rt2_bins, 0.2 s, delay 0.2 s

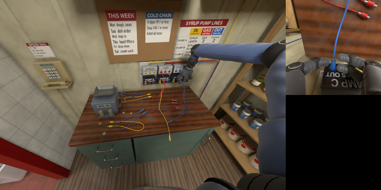R 950 -552 1035, 22 0 -98, 0 100 0, 20, tips 0 -22 159, 15 20 160, -15 20 160. Base. Camera 142 -20 1605, 75 -10 -65, -13 -99 0

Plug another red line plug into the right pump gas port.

0 123 127 138 128 128 128 220 128 128 128 128 128 128 128 128 128 128 128 128
